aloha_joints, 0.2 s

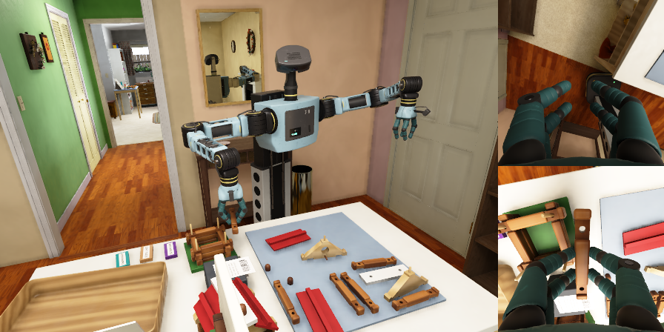R joints 94 110 -98 109 88 -86 -62, 310 -533 140, 1 1 -100, 47 88 1, 13, tips 18 -13 130, 19 16 131, -19 16 131, -19 -13 131. L joints 102 61 -82 99 -81 107 -50, 465 294 302, 0 0 -100, 0 -100 0, 27, tips 19 22 131, 19 -22 131, -19 -22 131, -19 22 131. Torso joints 701. Base. Camera 1081 -997 674, -76 54 -36, 59 80 -5
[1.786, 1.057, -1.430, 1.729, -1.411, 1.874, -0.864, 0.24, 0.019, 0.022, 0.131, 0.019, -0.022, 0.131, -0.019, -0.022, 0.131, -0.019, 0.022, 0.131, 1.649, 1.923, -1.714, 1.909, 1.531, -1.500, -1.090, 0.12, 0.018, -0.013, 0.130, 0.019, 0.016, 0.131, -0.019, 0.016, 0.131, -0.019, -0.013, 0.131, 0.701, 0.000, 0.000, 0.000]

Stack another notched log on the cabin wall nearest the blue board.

[1.782, 1.058, -1.433, 1.731, -1.415, 1.869, -0.865, 0.24, 0.019, 0.022, 0.131, 0.019, -0.022, 0.131, -0.019, -0.022, 0.131, -0.019, 0.022, 0.131, 1.663, 2.008, -1.722, 1.819, 1.521, -1.507, -1.447, 0.00, 0.018, 0.015, 0.113, 0.019, -0.027, 0.096, -0.019, -0.028, 0.096, -0.019, 0.029, 0.097, 0.704, 0.000, 0.000, 0.000]
